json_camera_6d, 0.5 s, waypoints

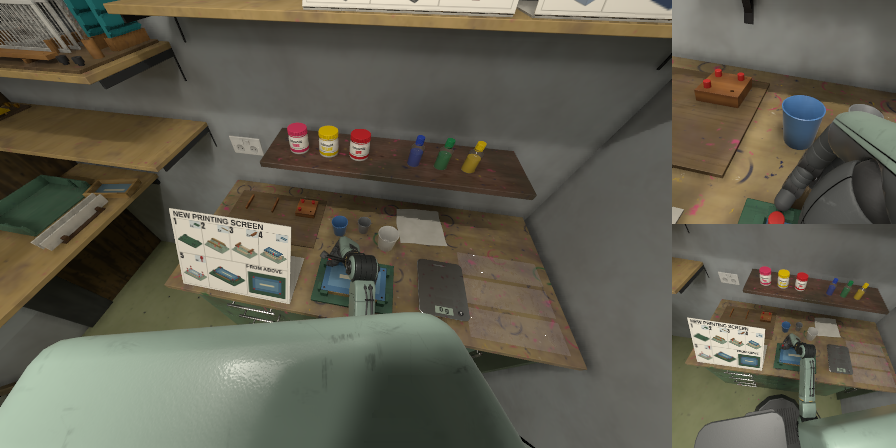R -16 128 843, -47 47 75, 29 -71 63, 11, tips 20 35 148, 21 76 150, 8 54 77, -13 51 68. Base. Head 86 52. Camera 811, 0 -62 -78
{"arm": {"position": [-0.016, 0.128, 0.843], "rotation": [-0.834, -0.516, -0.193, 0.295, -0.714, 0.635], "gripper": 0.011, "thumb": [0.020, 0.035, 0.148], "index": [0.021, 0.076, 0.150], "middle": [0.008, 0.054, 0.077], "ring": [-0.013, 0.051, 0.068]}, "base": [0.000, 0.000, 0.000], "head": [1.499, 0.900]}

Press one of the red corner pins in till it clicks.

{"arm": {"position": [-0.012, 0.101, 0.842], "rotation": [-0.879, -0.464, -0.107, 0.301, -0.717, 0.628], "gripper": 0.011, "thumb": [0.020, 0.035, 0.148], "index": [0.021, 0.077, 0.150], "middle": [0.008, 0.052, 0.086], "ring": [-0.013, 0.049, 0.078]}, "base": [0.000, 0.000, 0.001], "head": [1.497, 0.900]}
